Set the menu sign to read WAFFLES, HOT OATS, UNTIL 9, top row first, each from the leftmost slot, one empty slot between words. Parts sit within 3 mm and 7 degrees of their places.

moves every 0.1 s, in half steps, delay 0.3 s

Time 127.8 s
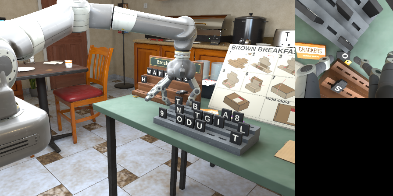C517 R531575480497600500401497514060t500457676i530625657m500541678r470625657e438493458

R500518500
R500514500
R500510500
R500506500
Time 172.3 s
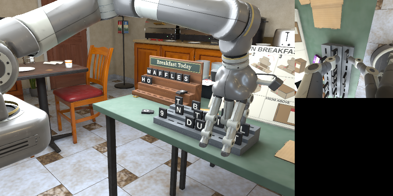C517 R561564401522595523434532432023t500476676i530625657m500522678r470623659e466483440

R499514499t500505500m500495500
R497508500t500505500m500495500
R500504500t500505500m500495500
Rt500505500m500495500
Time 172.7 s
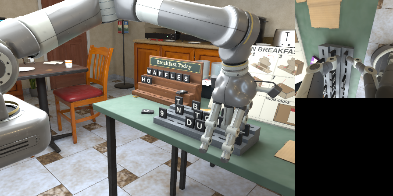C517 R562569401522595523434532432014t500480676i530625657m500518678r470622659e467485441

R500500500t500502499i500498502m500496498r500502498
Ri500494505r500499501
Ri500493506m500496497r500497502
Ri500492506m500496498r500497503
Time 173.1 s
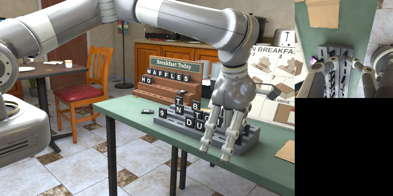C517 R562569401522595523434532432007t500483676i530625657m500514679r470622659e467486441

R500492500i500493506r500497502
R500480500i500493505r500495504
R500464500
R499450501i500498501r500495503
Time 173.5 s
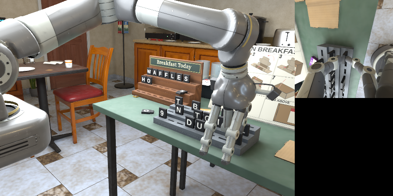C517 R562570401522595523434532432007t500483676i530618662m500514678r470619662e467486441

R495436512t500502499i500499501m500497499r500498501
R488430527r500498501e469472507
R478442553500500500500r500498501
R467458576
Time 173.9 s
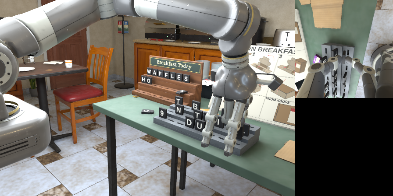C517 R561562401523595523434532432006t500483676i530611667m500513677r470614666e465481440

R461474589
R457488594
R458496595e431522539
R458498595
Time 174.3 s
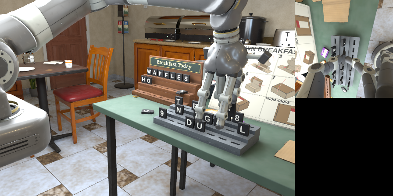C517 R557549412523595523434533432006t500484675i530611668m500513677r470611667e455477444

R458500595
R458498595
R458498595
R458498595501502501500
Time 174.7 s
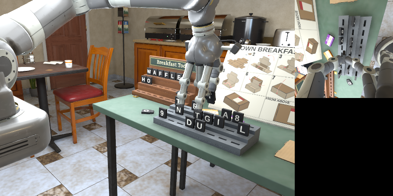C517 R547547433523595523434532432006t500484675i530611668m500513677r470610668e439480453

R458498595e444532519
R458498595e448534517
R458498595
R458498592
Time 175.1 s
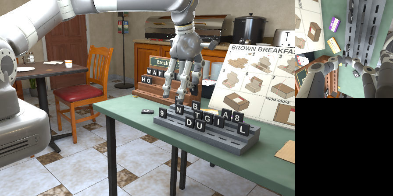C517 R538547455523595523433532433006t500484675i530611668m500513677r470610668e425485458

R458498592
R458498595
R458498595e469532507
R458498595
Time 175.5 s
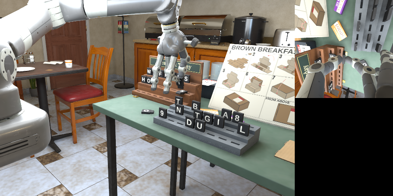C517 R528547476523595523433532433006t500484675i530611668m500513677r470610668e414492461

R459498593
R458498592501500499500
R459502593
R461510595e497530506
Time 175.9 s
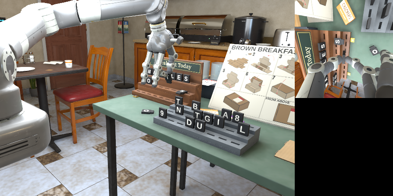C517 R518546498523595523433532433006t500484675i530611668m500513677r470610668e408498462

R469522586e509534508
R479532573e509534505
R492534547
R502532521
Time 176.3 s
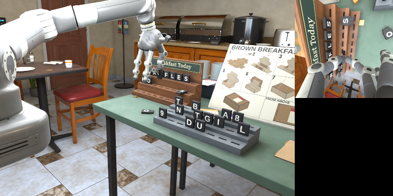C517 R509547519523595522433532433006t500484675i530611668m500513677r470610668e406504463

R504520507
R503508503
hold
R501500499
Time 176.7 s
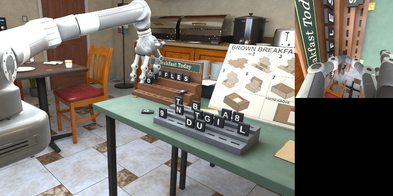C517 R506554530523595522433532433006t500484675i530611668m500513677r470610668e408510464

hold
hold
R496504496503500503500
R493510493504502504500
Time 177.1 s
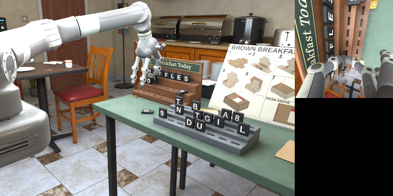C517 R507555531523594523433533433006t500484675i530611668m500513677r470610668e408510465

R494510495
R499508499
R501506501
R503506500
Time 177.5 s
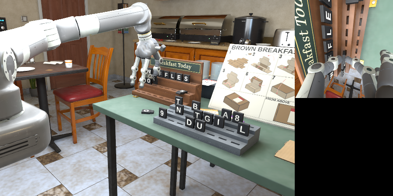C517 R506556530522594525432533434006t500484675i530611668m500513677r470610668e407511465

R501506499
R501504501
R506504505503500497500
R512504508507500493500
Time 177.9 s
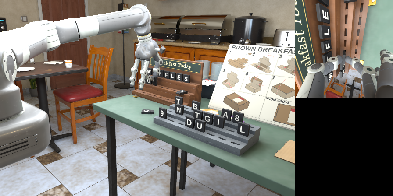C517 R506558530522594525432533434006t500484675i530611668m500513677r470610668e407511465

R507504507
hold
hold
R499494499
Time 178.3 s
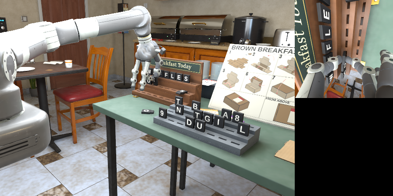C517 R507559531524593527433536435006t500484675i530611668m500513677r470610668e406513465

R497488497496500502500
R494488495493498502500
R493496490493498502500
R493500493496500502500
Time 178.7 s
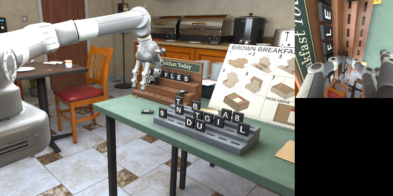C517 R507559531525593527433537436006t500484675i530611668m500513677r470610668e406513465

R496498496
R499498499499500501500
R500500500
hold
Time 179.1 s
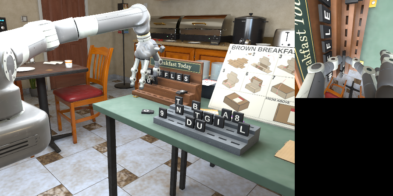C517 R506557530523594524433533434006t500484675i530611668m500513677r470610668e406511464

hold
hold
R501500501495500506500
R501502501490500510500
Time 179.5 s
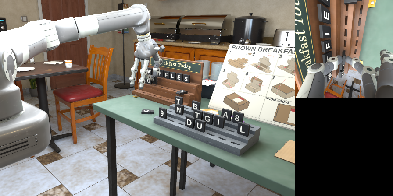C517 R506557530523595523433532433006t500484675i530611668m500513677r470610668e406511464

R503504500493500507500
R500506500
R499506501
R500506500e503512503
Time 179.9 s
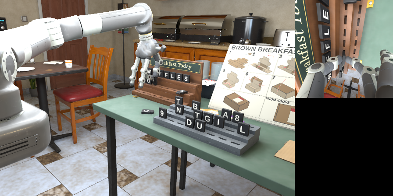C517 R506558530519596519432527432006t500484675i530611668m500513677r470610668e410509465

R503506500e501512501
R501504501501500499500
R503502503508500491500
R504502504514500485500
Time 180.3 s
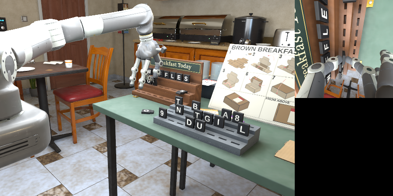C517 R506559530518597518431526432006t500484675i530611668m500513677r470610668e412510465

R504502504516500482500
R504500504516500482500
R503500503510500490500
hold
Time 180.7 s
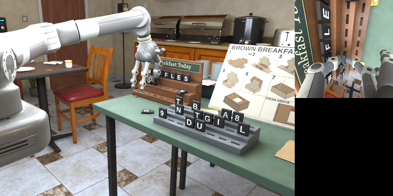C517 R507560531524594524433533433006t500484675i530611668m500513677r470610668e407513465

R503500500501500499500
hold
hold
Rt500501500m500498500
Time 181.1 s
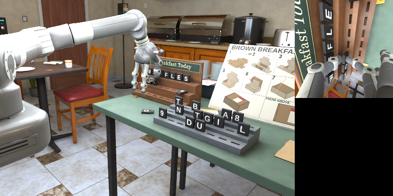C517 R507560532531590531436544436007t500484675i530611668m500515678r470610668e401517464

Rt500499500m500499500
Rt500498500m500501500
Rt500497500m500502499
Rt500495500m500504499
Rt500493501i500504497m500505500r500504497
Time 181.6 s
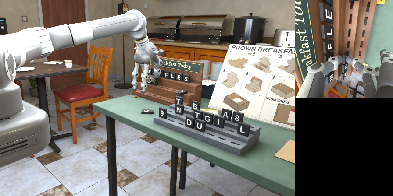C517 R507560532531590531437544437008t500484675i530611668m500515678r470610668e400517464

Rt500491501i500509494r500509494
Rt500490502i500511492r500510493
Rt500489502i500509493r500509493
Rt500489503i500506495r500506495
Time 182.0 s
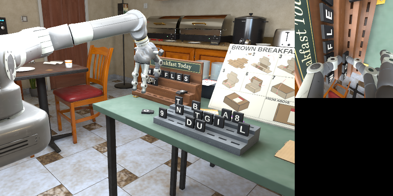C517 R507560531531590531436544437013t500483674i530611668m500519678r470611667e400517464

Rt500488503i500503497
Rt500498501r500503498
R499496499t500503500i500503497
R496492496i500503497
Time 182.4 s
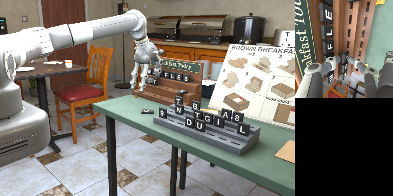C517 R507560531531590531436544437022t500476675i530623659m500521678r470622659e400517464

R491486492
R487478488t500502500
R484472482497496503500
R481466477495488506500i500503497
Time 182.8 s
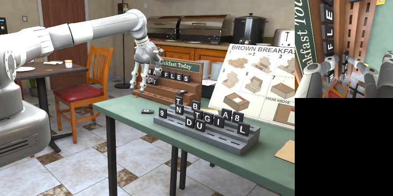C517 R507559531531590531437544437024t500474676i530621660m500521678r470625657e400516464

R482466472490478507500e503452494
R483472468488472510500e514448494
R487480466486472512500i500503497
R490484464485472510500i500503497
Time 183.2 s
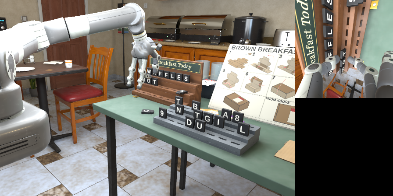C517 R504553527528591531439542433022t500476676i530620661m500521678r470625657e397510463

R489488465488474508500i500506494
R489490468489478506500
R493492475490486505500
R498494487
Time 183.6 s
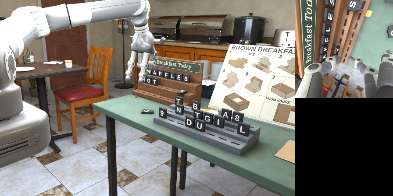C517 R500548520516595527453531418022t500476676i530618663m500521678r470625657e400499462

R500498497499498501500
hold
R501500499
hold
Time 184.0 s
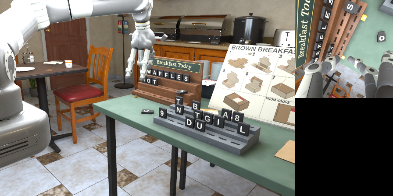C517 R498546514510597523461525411022t500476676i530619662m500521678r470625657e401493460

hold
Rt500497501m500504501
Rt500481506m500520505
Rt500461507m500545506
Rt500442501m500558500
